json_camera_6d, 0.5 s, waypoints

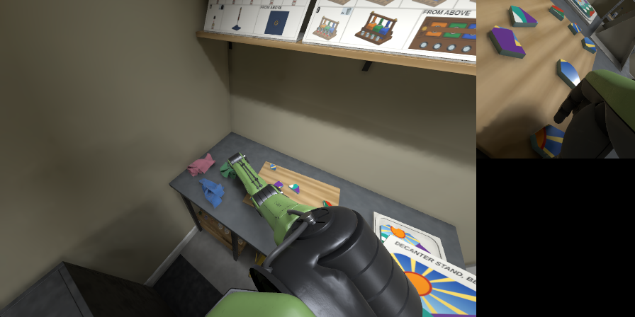R 84 188 855, -5 78 63, 91 30 -30, 31, tips 15 15 124, 15 79 126, 6 44 74, -10 40 66. Base. Head -40 45. Camera 792, 0 -70 -72
{"arm": {"position": [0.084, 0.188, 0.855], "rotation": [0.421, -0.554, 0.718, 0.905, 0.305, -0.296], "gripper": 0.031, "thumb": [0.015, 0.015, 0.124], "index": [0.015, 0.079, 0.126], "middle": [0.006, 0.044, 0.074], "ring": [-0.010, 0.040, 0.066]}, "base": [0.000, 0.000, 0.000], "head": [-0.698, 0.786]}

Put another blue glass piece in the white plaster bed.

{"arm": {"position": [0.085, 0.193, 0.852], "rotation": [0.430, -0.577, 0.694, 0.902, 0.307, -0.304], "gripper": 0.031, "thumb": [0.015, 0.016, 0.124], "index": [0.015, 0.079, 0.126], "middle": [0.006, 0.044, 0.074], "ring": [-0.010, 0.040, 0.065]}, "base": [0.000, 0.000, 0.000], "head": [-0.695, 0.786]}
